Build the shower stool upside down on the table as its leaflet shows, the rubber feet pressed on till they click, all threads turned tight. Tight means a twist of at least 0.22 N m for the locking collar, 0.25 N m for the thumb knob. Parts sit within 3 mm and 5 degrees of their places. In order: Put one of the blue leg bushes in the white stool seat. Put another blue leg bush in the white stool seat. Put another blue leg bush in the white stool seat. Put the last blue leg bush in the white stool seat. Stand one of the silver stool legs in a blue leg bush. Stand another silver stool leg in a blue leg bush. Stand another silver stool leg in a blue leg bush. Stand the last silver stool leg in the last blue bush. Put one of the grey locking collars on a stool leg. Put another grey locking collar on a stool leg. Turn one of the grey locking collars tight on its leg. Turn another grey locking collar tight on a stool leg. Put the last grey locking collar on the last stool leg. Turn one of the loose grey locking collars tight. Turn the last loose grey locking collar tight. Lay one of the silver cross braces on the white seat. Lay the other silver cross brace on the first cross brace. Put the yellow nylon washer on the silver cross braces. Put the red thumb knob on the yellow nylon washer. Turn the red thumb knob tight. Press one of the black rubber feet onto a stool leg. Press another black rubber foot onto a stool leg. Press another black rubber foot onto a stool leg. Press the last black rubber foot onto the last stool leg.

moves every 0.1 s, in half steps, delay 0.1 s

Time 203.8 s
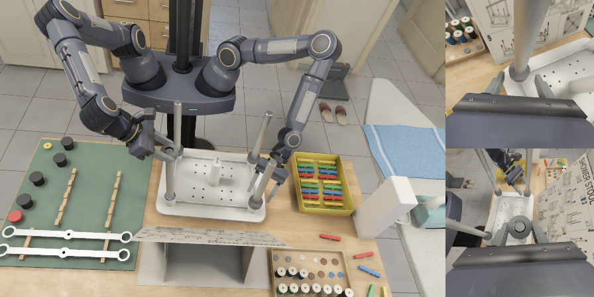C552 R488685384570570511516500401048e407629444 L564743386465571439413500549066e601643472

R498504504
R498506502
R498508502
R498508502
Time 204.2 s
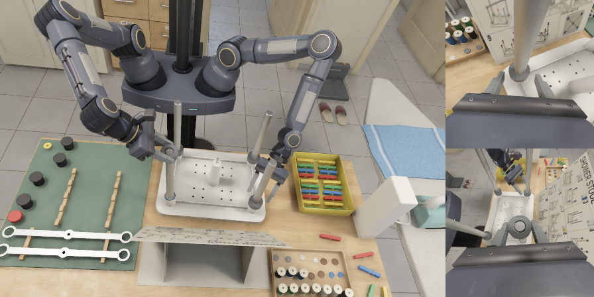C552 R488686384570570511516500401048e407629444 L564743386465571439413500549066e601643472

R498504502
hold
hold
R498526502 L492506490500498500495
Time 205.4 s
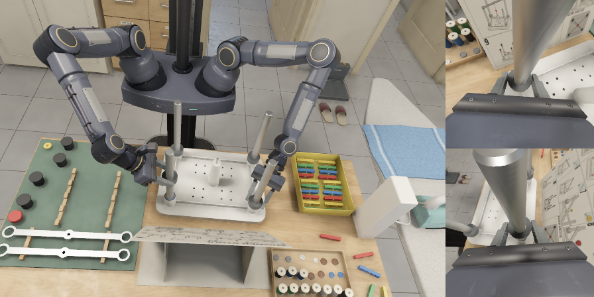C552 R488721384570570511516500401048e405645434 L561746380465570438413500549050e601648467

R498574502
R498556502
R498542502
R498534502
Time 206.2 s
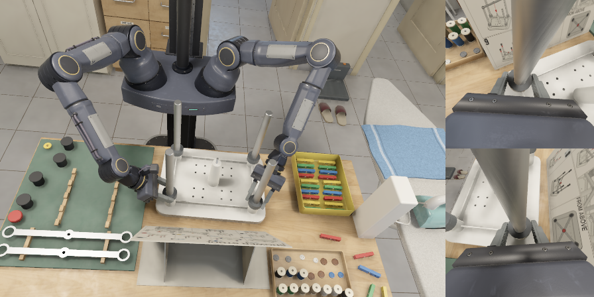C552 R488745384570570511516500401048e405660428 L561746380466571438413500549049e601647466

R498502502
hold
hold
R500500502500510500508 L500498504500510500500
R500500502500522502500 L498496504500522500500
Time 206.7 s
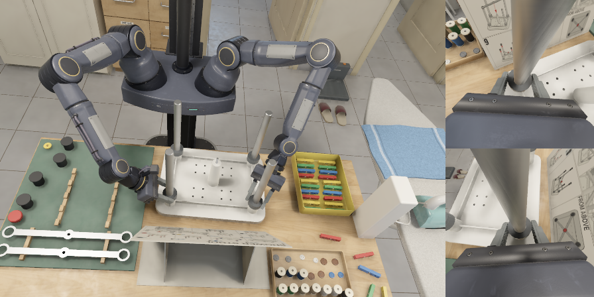C552 R488746384570570511516500401048e405660428 L561746380465571438413500549049e601647466

R502500502500538500500 L498496504498540500500
R500500500500554500500 L496496504498560500500
R500500498500568500500 L494496504500576498500e466512443
R500500498502574500500 L496496504500584498500
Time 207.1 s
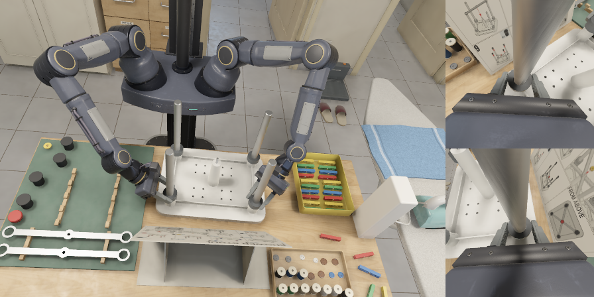C552 R488746384571570492489499401049e402656431 L560746381449570451430500572050e596645460

R500500498502578500500 L496496506498588500500
R498500500502580500500e544470497 L498496506498590500500
R496500500502572500500 L498496504498580500500
R494500502500564500500 L498496502498570500500
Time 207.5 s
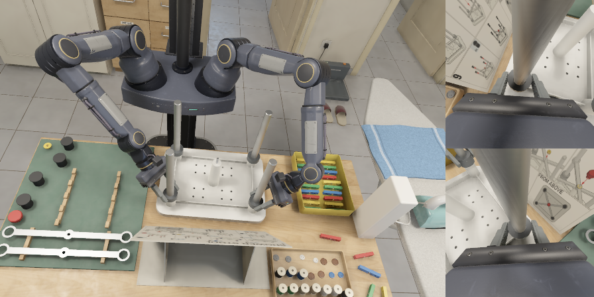C552 R488746383555571456438499422049e407648432 L560746382430571491486499599050e590655448

R496500502500546498500 L498496502498550500500
R496500502500528498511 L498496500498532500511
R496500502502514500500 L498496500498516500500
hold
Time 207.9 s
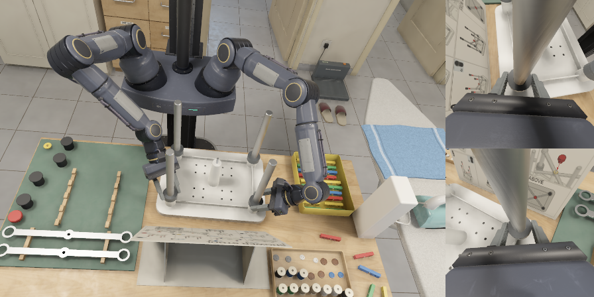C552 R488746382537570439414499448049e415646430 L560746383432571519525499597049e584666439

hold
hold
hold
hold
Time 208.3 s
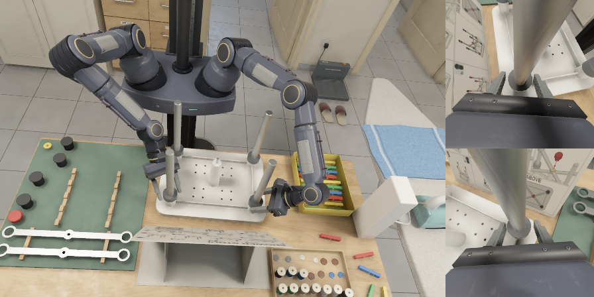C552 R487746383535571439413500450060e416646430 L560746383432571520527499596061e583666438

R502496502498488500500 L498500502498490500500
R502496502498472498500 L498500502498478500500
R502498502500448498500 L498498500500458500500
R502498504500426500500 L498496498500440500500e527444541
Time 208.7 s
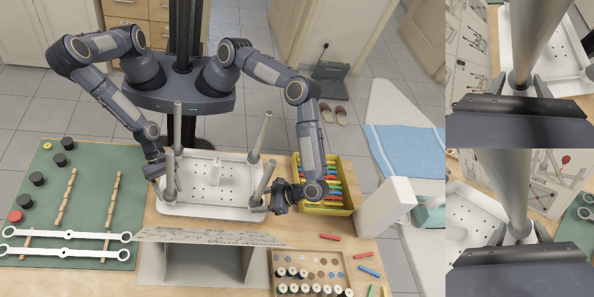C552 R488746383544570444421500439060e413646430 L560746383430571512517500599061e585664440

R502498506500410500500 L498496498500428500500
R500498508500400500500 L500498498500420500500
R498500510500394500500e489558482 L500498496498416500500
R498500510500396500500 L502498496498418500500
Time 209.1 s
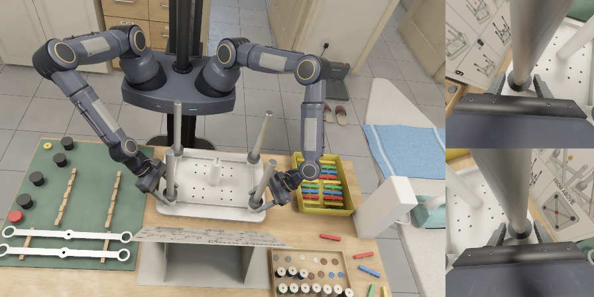C552 R489746383568571483476500403060e403652432 L560746382434571474463500593061e591651451

R498498510500400500500 L502498496500422500500
R496500510500408500487 L504498498500428500487
R498498508502426500500 L504498502500442500500
R498498508502450500500 L504500504500460498500
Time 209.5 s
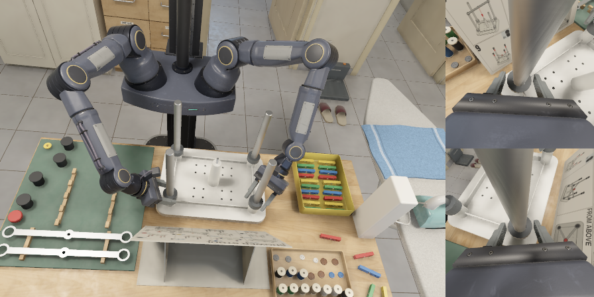C552 R488746384564571530543499410060e410665425 L560746381457570444420500561061e596644462

L500500502500484498500
R500498504500504500500 L498498500500508500500
R500500502500532500500 L496498500500532500496
R502500500500552500500 L494498502498552500500
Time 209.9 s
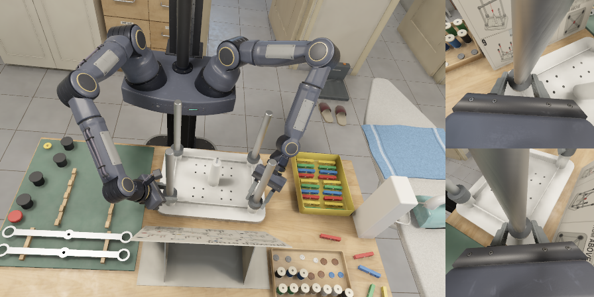C552 R488746385560571537552500415049e416669423 L561746381461571441417500556050e599646465

R502500498500568500497 L494496502498570500500
R502500498500582500500 L494498504500584500500
R502498498500590500500 L494498504500592500500e470548433
R500498498502590500500 L494498506500592500500
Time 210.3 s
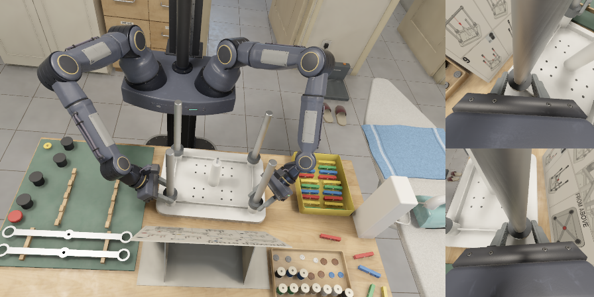C552 R489746384571571501501499400049e404659428 L560746381436570469456500590050e593647456

R498498498502584498500 L494498506498586498500
R498498498500572498511 L496498506498574500511
R496498500500556500500 L496498506500558500500
R496498500502538500500 L498498504498540500500
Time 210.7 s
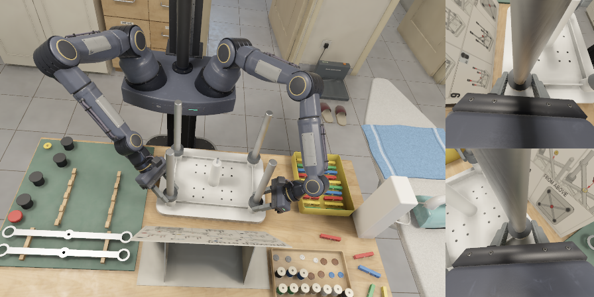C552 R488746383560570462446499416049e404650432 L560746383430570510513500599051e587661443

R498498502500512498500 L498498502498514498500
R500498502500484498500 L498498500500486498500
R502500504500456500500 L498498500500456500500
R504498504500428500500 L500498498498430500500
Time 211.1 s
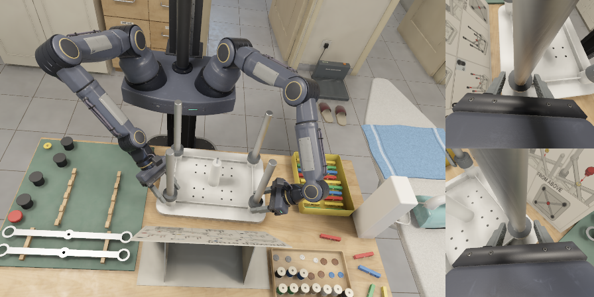C552 R488746383559570460444500417060e406648432 L560747382430571512517500599061e584664440

R502498506500408500500e486550486 L500496496498408500500
R498498508500398500500 L500496494500396500500
R498498510500398500500 L502498496500396502500e522436567
R496500510500402500500 L504498496500402500500
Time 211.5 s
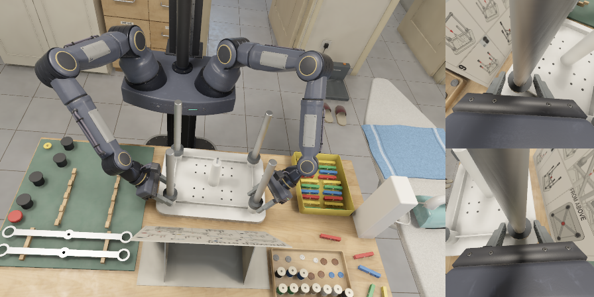C552 R489746384571571504507500400060e403657429 L560746381438571466452500588061e592649453

R496498508500418500487 L506500500500416500487
R498498508502444500500 L506500502500442500500
R500498508502466500500 L504498504500468498500
R500500504500486500500 L500498502500488498500
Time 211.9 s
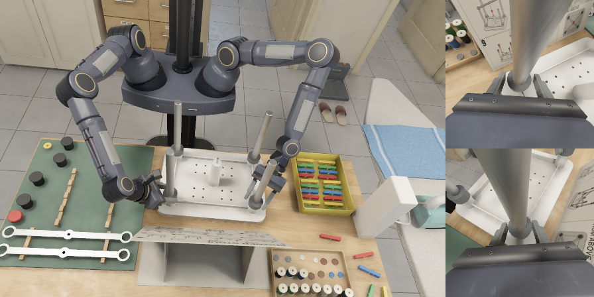C552 R488746385559571539556500417049e416669423 L561747381463570439414499551061e599646465

hold
L498498502
R500500504500500500496 L498498502500500500496
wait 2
R500500504500510500500 L496498502500510500500
R500500502500524500500 L496498502500522500500
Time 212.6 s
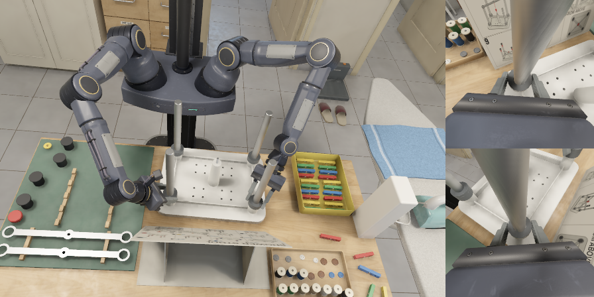C552 R488746385557571542559500419049e418671422 L561746381466571438413500549050e601647466

R502500502500542500500 L494498502498542500500
R502500500500558500500 L494498502498558500500
R502500498500574500500 L492498504500574500500
R502500498500584500500 L492498504500584500500
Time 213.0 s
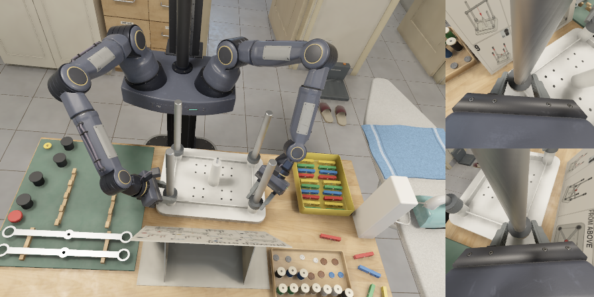C552 R488746384567571523533500406049e409665425 L561746381450571450430500571050e594644460

R502500496500590500500 L494498506500592500500
R500500498500586500500 L494498506498588500500
R500500498500580500500 L496498504498582500500
R498500498502566500511 L496498504498570500511
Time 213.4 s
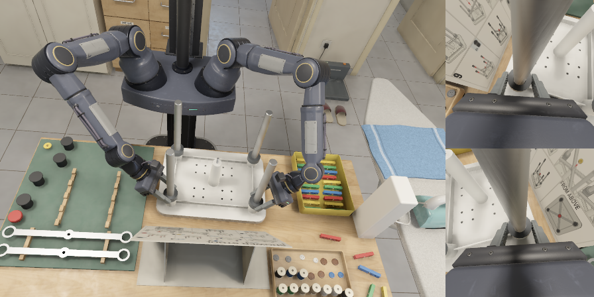C552 R488746383568571479471499404049e402653432 L560747382430571490486500599050e590655448

R496500500500546500500 L496498502498548500500
R496500500500528500500 L496498500498528500500
R498500502500502500500 L496500500500502500500
R502498502500474498500 L498498500500474500500
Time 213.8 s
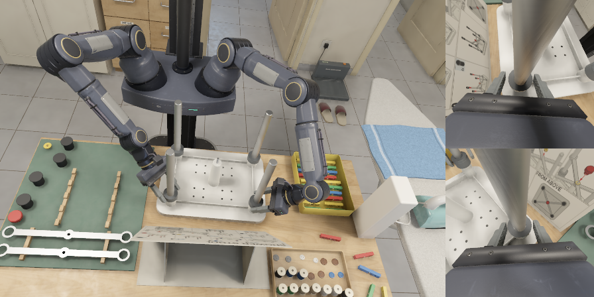C552 R488746383555571456438499422060e407647432 L560746383431571517524500597061e584665439

R502498504500444500500 L498498498498444500500e527444541
R502498504500420500500e470544493 L498496496498420500500
R500498506500404500500 L500498496500404500500
R498498508500398500500 L502498494500396500500
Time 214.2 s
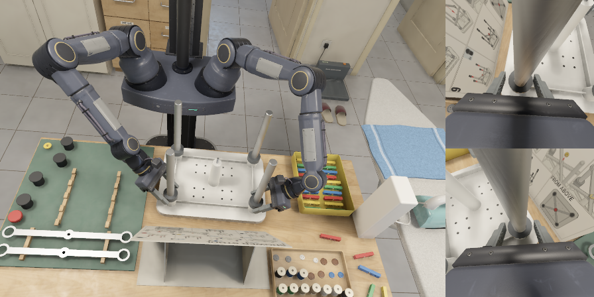C552 R489746383567571478469499405060e402653432 L559747382430571492488500599061e589655446

R496498510500400500500 L504498496500398500500
R496498510502406500487 L506498498500406500487
R498498510502428500500 L506498502500428500500
R500498508502454500500 L504500504500454500500
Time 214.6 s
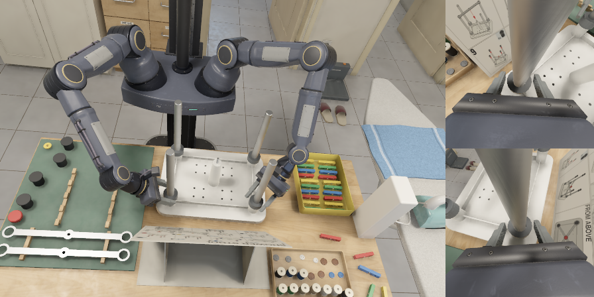C552 R488746384565571527539499408060e410667425 L560746380452570447426500567061e595644460

R500498506500484500500 L500498502500484500500
R500498504500510500496 L498498502498510500500
R502500502500538500500 L494496502498538498496
R502500500500558500500 L494496502498558498500e458488447
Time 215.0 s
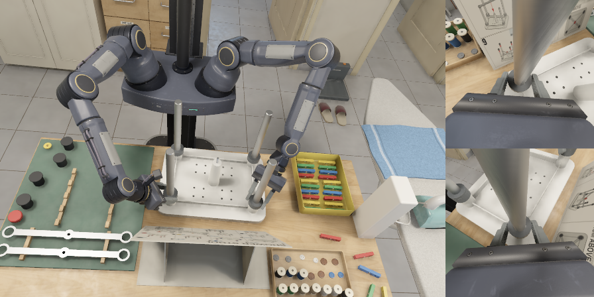C552 R488746385560571537553500415049e415670423 L561747381461571441416500554050e599646465

R502500498500574500500 L492496502498576498500
R502500498500582500500 L492496502498584500500
R502500496500590500500 L494496504500592500500
R500500498500588500500 L494498506498590500500
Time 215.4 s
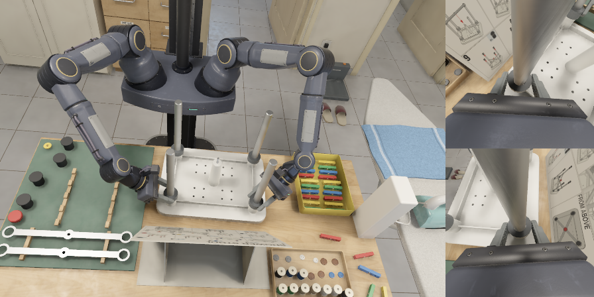C552 R488746384571571503505500400049e402660429 L560747381437570467453500588050e592647454

R498500498500578500500 L496498506498582500500
R498500498500568500511 L496496506498570500511
R498500498500550500500 L496496502498550500500
R496500500500530500500 L496496502498530500500
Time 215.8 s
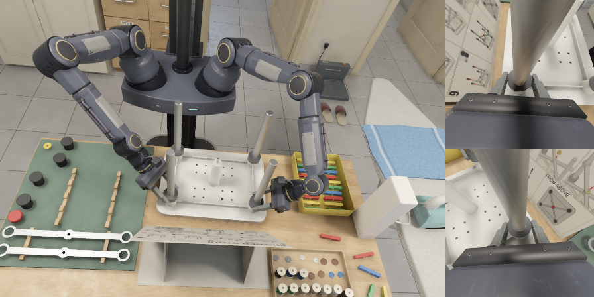C552 R488746383560571463448500414049e405649432 L560747383430571508511499599050e586661441

R498500500500504498500 L496496500498504500500
R500498502500476498500 L498500500498478500500
R502498504500446500500 L500500498500448500500
R502498506500422502500e470544495 L500498496500422500500e532428557
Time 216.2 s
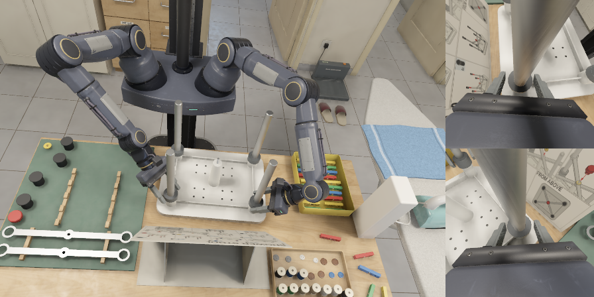C552 R488747383559570460443500418060e405649432 L560747383430571512517500599061e585663440

R500498506500406500500 L500496494498406500500
R498498506500398500500e519568471 L502496494498396500500
R496500510500400500500 L502496496500398500500
R498498512500406500487 L506498498500404500486
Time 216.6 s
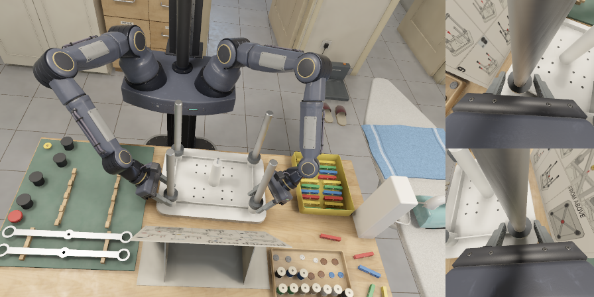C552 R488747384570571502504499400060e402660429 L560747381437570467455501589061e592648453

R498498510502426500500 L506500502500428500500
R500498506502450500500 L504500504502452500500
R500498504500482500500 L500500502500482498500
R500498502500510500500 L496498502500508500500
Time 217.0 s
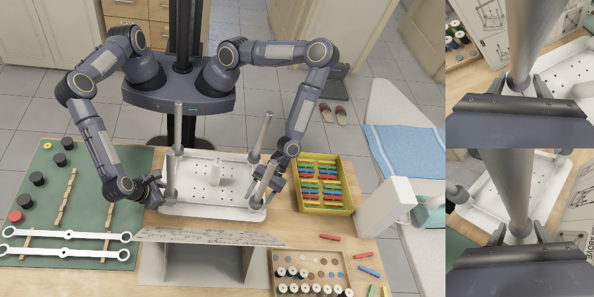C552 R488746385559571539555500417060e416671422 L561747381463571440415500552053e599646465

R498498502500536500500 L494498502500536500500
R498498500500556500496 L494498504498558500500
R498498498500572500500 L494498504498574500496
R500498496500584500500 L494498504500584498500e468532437
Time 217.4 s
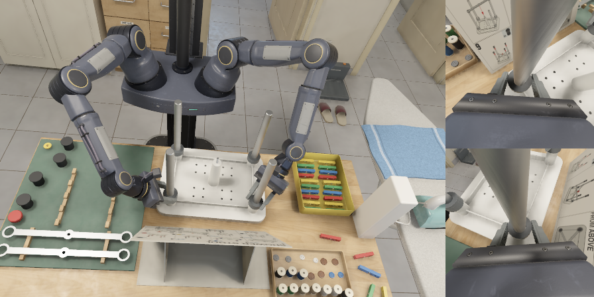C552 R488747385566571526537500407049e409667425 L560747381451570449428500569050e595644460

R500498496500590500500 L496498506500590498500
R498498498500590500500 L498500506500592498500
R496498498500580498500 L498500506498582498500
R496498500500572498511 L500498504498574498511
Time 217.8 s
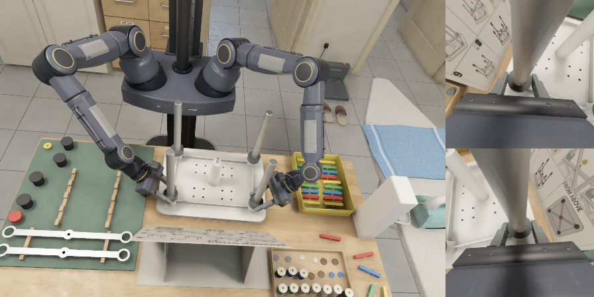C552 R489747383568571482475500403049e401655431 L560747382430570488482499598050e589654448

R494498500500552500500 L500498504498554498500
R494498502500534500500 L500498502498536500500
R498498504500506500500 L498498502498506500500
R502498504502480500500 L498500500500480500500
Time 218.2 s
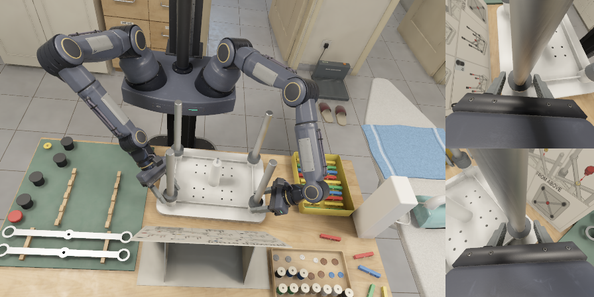C552 R488747383556571456438499421060e407647432 L560747383431570517523500597061e583665439

R504498504502450500500 L500498498500450500500
R502498506500426500500 L498498496500426500500e530430553
R498500506500406500500e474566485 L500496496498406498500
R496500508500398498500 L500496494498396500500
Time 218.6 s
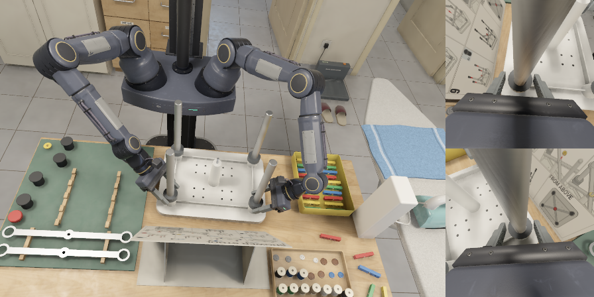C552 R489747383566571476466500406060e402653432 L560747382429570495492500600061e588656445

R498498510500400498500 L504498494500398500500
R496498510500406500487 L506498498500406500487
R498498508500424500500 L506498502500426500500
R498498508502448500500 L506500504500446500500
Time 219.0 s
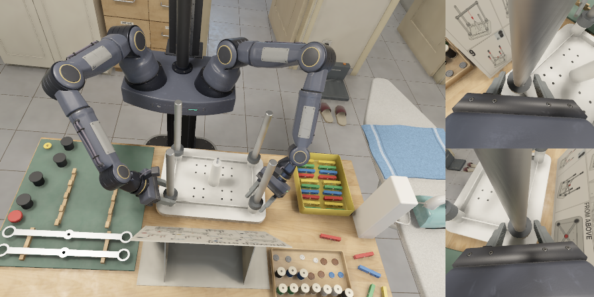C552 R488747384566571525536499407060e408668425 L560747380451570449428500569061e594644460

R500498506502472500500 L502500502500470498500
hold
R500498504500498500496 L498498502500500500496
hold
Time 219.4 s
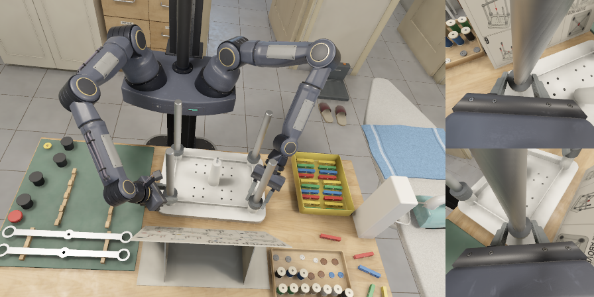C552 R488747385558570542559500419049e417673422 L561747381466571438412500548050e601647466

hold
hold
R500500502500510500500 L496498502500510500500
R500500502500522500500 L496498502500522500500
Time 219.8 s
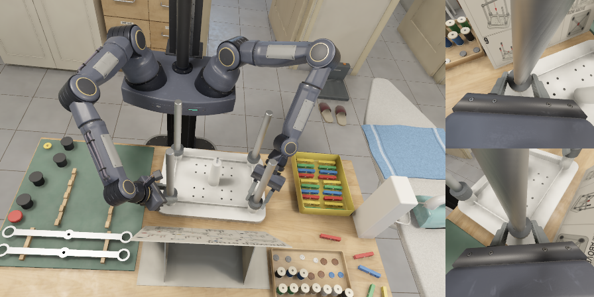C552 R488747385558570541558500419049e417673422 L561747381465571438413500549049e601647466

R502500500500542500500 L494498502498542500500
R502500500500560500500 L494498502498560500500
R502500498500576500500 L492498502500576500500
R502500496500586500500 L492498504500586500500e470538435
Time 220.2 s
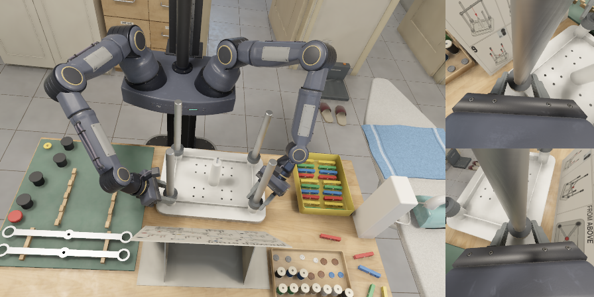C552 R488747384568570519527500404049e407667425 L560747381446570454435500576049e594644459

R502500496500590500500 L494498504500592500500e470556433
R500500496500590500500 L494498506498592500500
R498500498500578500500 L496498504498580500500
R498500498500568500511 L496498504498570500511
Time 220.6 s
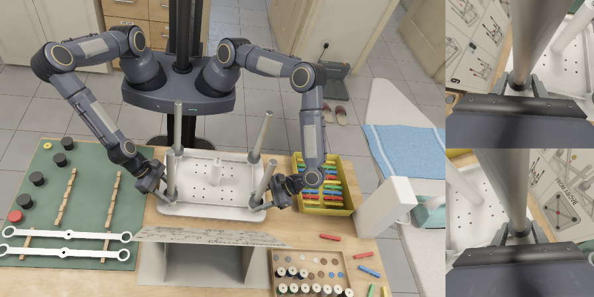C552 R488747383566570474463500407049e400655432 L560747383429571496494499600049e588654446

R496500500502550500500 L496498502498552500500
R496500500500530500500 L496498500498530500500
R498500500500500500500 L496498500498500500500
R502498502500472500500 L496498498498474500500
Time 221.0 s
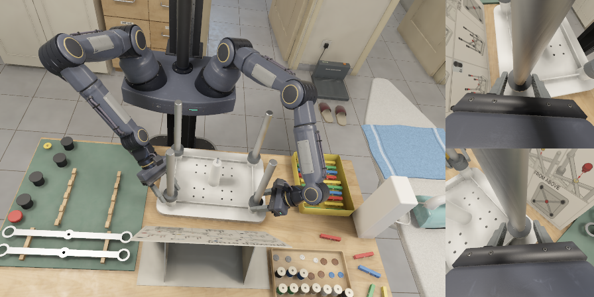C552 R488747383555570455436499423060e408647432 L560747383432571518525499597059e582665438

R502498504500442500500 L498498498498444500500
R504498506500420500500e456558493 L500498496498418500500
R500498506500406500500 L500498494500404500500
R498498506500398500500 L502498494500398500500e524428565
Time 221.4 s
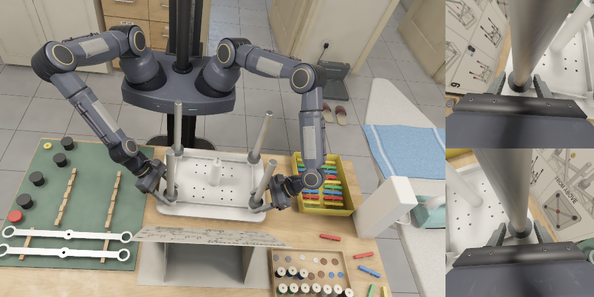C552 R489747384569571483477500403060e401654432 L560747382431571486481500598060e588655446

R494500508500402500500 L502498496498402500500
R496498510502406500487 L506498498498404500487
R498498510502428500500 L506498502500426500500
R500498508502450500500 L506500504502450500500
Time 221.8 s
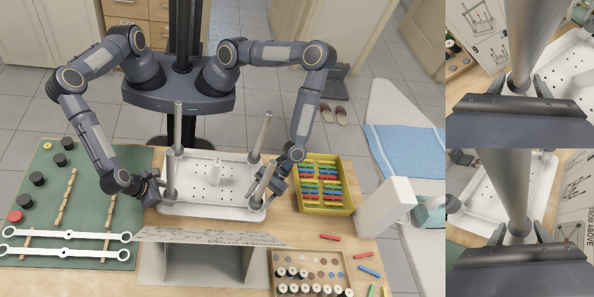C552 R488747384564571531544500410059e408669425 L560747381455570445422500563060e595644459

R500498506500480500500 L502498502500482500500
R502498504500508500496 L496498502500510500496
R502498502500536500500 L494498502500536500500
R502498500500556500500 L494498502500556500500
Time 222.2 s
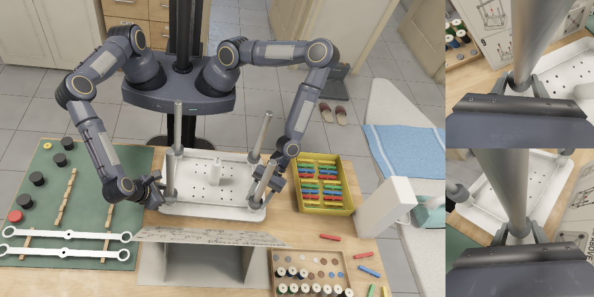C552 R488747385561571536551500414050e414673423 L561747381460571442418500557050e598645464

R504498498500574500500 L494498504498574500500
R502498498500584500500 L494498504498586498500e468536437
R502498498500588500500e471434529 L494498506500590498500
R500498498500588500500 L494500506498590498500
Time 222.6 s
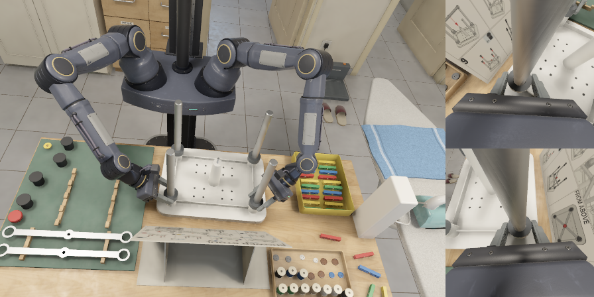C552 R488747384571571499498500400050e401662429 L560747382435570472459500591050e591647453

R500498498500584500500 L496500506498586500500
R498498498500572498511 L496500504498574500511
R496498498500552500500 L496498502498554500500
R496498500500534500500 L496498502498534500500
